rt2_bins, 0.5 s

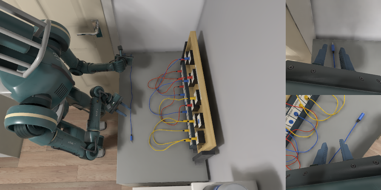R 388 -55 84, 70 -31 -65, -61 -74 -30, 33. L 392 340 84, 17 78 -60, 98 -21 0, 33. Base. Camera 499 -472 1173, -1 43 -90, 100 -3 -3

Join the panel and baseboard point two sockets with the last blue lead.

0 128 124 127 126 130 126 160 135 124 96 128 128 128 186 128 128 128
